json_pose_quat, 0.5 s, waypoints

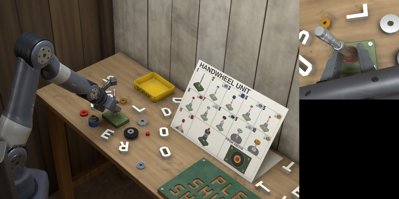R 438 -363 889, 46 -44 -77, -69 -72 0, 30. Base. Camera -1140 -375 2153, 79 -6 -61, -8 -100 0
{"arm": {"position": [0.438, -0.363, 0.889], "rotation": [0.127, 0.873, -0.351, 0.315], "gripper": 0.030}, "base": [0.000, 0.000, 0.000]}

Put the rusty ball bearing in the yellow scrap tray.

{"arm": {"position": [0.438, -0.362, 1.017], "rotation": [0.127, 0.872, -0.351, 0.316], "gripper": 0.000}}
